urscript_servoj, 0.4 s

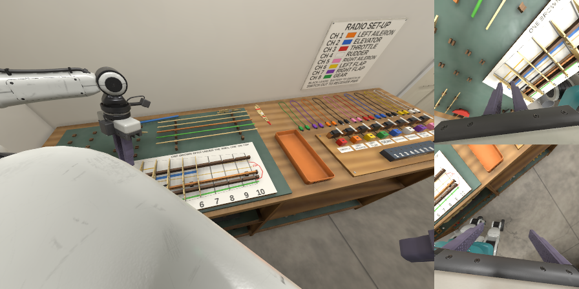R joints 131 60 -97 129 -56 99 -109, 297 -225 268, 0 0 -100, 0 -100 0, 128. L joints 65 105 -75 122 98 -97 23, 196 463 88, -34 -3 -94, 8 -100 1, 22. Torso joints 395. Base. Head 34 49. Camera 135 44 501, 55 37 -75, 56 -83 0
servoj([2.2828, 1.0398, -1.6997, 2.2507, -0.9822, 1.7208, -1.9080]) # right
rq_move(0) # right
servoj([1.1293, 1.8248, -1.3069, 2.1348, 1.7145, -1.6952, 0.3962]) # left
rq_move(210) # left
set_torso([0.395])
set_base([0.000, 0.000, 0.0000])
set_head([0.5979, 0.8492])

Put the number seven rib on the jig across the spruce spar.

servoj([2.2787, 1.0410, -1.7029, 2.2562, -0.9885, 1.7157, -1.9068]) # right
servoj([1.1280, 2.0110, -1.4143, 2.0678, 1.5656, -1.6145, -0.1601]) # left
set_torso([0.398])
set_base([0.000, 0.000, -0.0002])
